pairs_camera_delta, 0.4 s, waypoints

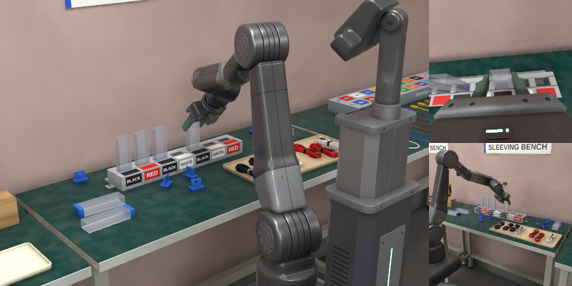R -67 -57 1906, -45 47 76, 77 -23 59, 49. Base. Camera 739, -1 -94 -35

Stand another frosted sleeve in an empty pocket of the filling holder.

position x=+14 y=-23 z=-21 rotation rx=-0.5 ry=+0.9 rz=+1.8 grip=+6
